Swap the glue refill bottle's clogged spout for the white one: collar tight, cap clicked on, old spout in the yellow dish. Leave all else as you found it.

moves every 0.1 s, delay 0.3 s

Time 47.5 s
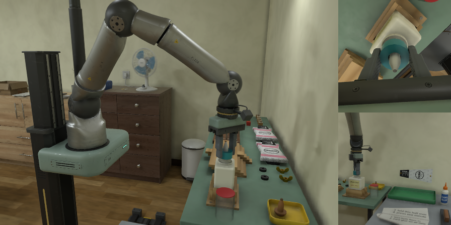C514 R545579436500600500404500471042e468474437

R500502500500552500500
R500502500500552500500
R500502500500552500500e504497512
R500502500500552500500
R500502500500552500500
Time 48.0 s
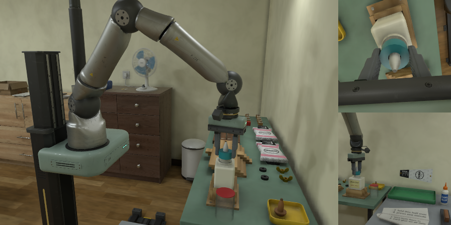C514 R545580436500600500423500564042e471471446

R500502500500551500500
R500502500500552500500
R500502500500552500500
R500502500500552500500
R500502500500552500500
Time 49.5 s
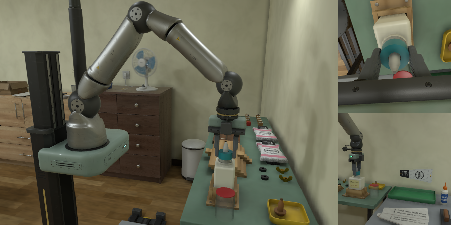C514 R545580436500600500587500452042e479469469

R500502500500552500500
R500502500500551500500
R500502500500552500500
R500502500500550500500
R500502500500539500500e508507518
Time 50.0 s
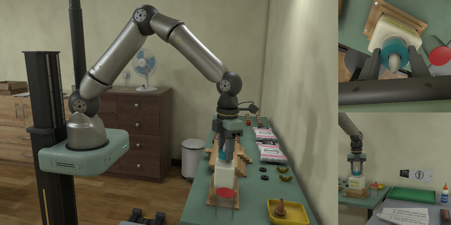C514 R545580436500600500508500400042e482471476

R500502500500526500500e509509519
R500502500500513500500
hold
hold
R500502500500500500516
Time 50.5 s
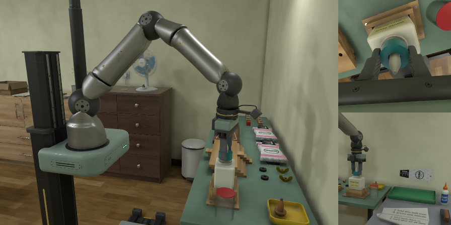C514 R545580436500600500449500414042e485474484

hold
hold
R500500500
R500500500500498500500
R500500500500487500500
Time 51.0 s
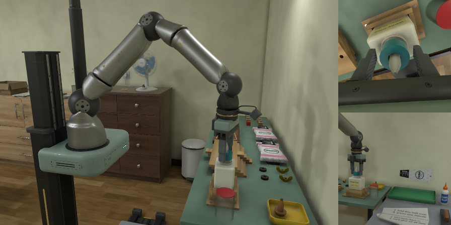C514 R545581436500600500449500414058e485475484

R500500500500474500500
R500499500500462500500
R500499500500453500500
R500500500500450500500
R500500500500449500500
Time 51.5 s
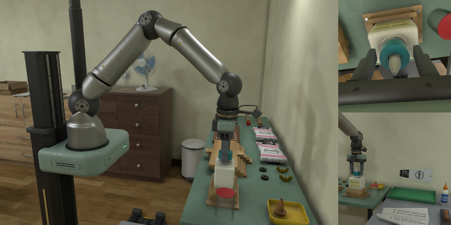C514 R545581436500600500483500401058e484473481

R500500500500449500500
R500500500500449500500
R500500500500449500500
R500500500500449500500
R500500500500449500500
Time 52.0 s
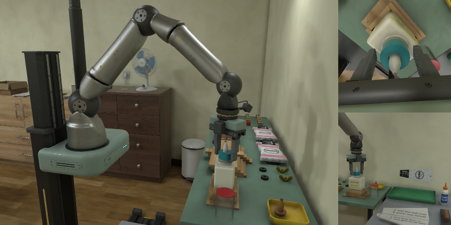C514 R545581436500600500579500439058e481470473

R500500500501449500500
R500500500500450501500
R500500499500449500500
R500499500500449500500
R500499500500449500500
